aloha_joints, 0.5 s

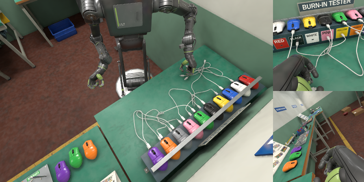R joints -24 12 -14 128 -55 -55 140, 407 -259 106, 92 16 -35, 17 -99 -1, 10, tips 17 29 107, 18 65 108, 6 43 74, -10 40 66, -22 39 59. L joints -43 48 19 133 25 -49 76, 341 346 73, 29 -40 -87, -80 -60 0, 10, tips 18 -29 107, 17 -65 108, 7 -44 75, -10 -40 66, -21 -39 60. Torso joints 456. Base. Camera 871 -4 855, -48 0 -87, 10 99 -5
[-0.742, 0.835, 0.334, 2.330, 0.434, -0.862, 1.324, 0.11, 0.018, -0.029, 0.107, 0.017, -0.065, 0.108, 0.007, -0.044, 0.075, -0.010, -0.040, 0.066, -0.021, -0.039, 0.060, -0.428, 0.214, -0.243, 2.237, -0.960, -0.955, 2.448, 0.10, 0.017, 0.029, 0.107, 0.018, 0.065, 0.108, 0.006, 0.043, 0.074, -0.010, 0.040, 0.066, -0.022, 0.039, 0.059, 0.456, 0.000, 0.000, 0.000]

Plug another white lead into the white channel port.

[-0.858, 0.805, 0.378, 2.176, 0.490, -0.633, 1.211, 0.11, 0.018, -0.029, 0.107, 0.017, -0.065, 0.108, 0.007, -0.044, 0.075, -0.010, -0.040, 0.066, -0.021, -0.039, 0.059, -0.428, 0.214, -0.243, 2.237, -0.960, -0.955, 2.448, 0.11, 0.017, 0.029, 0.106, 0.018, 0.064, 0.108, 0.006, 0.043, 0.074, -0.010, 0.040, 0.066, -0.021, 0.039, 0.059, 0.456, 0.000, 0.000, 0.000]
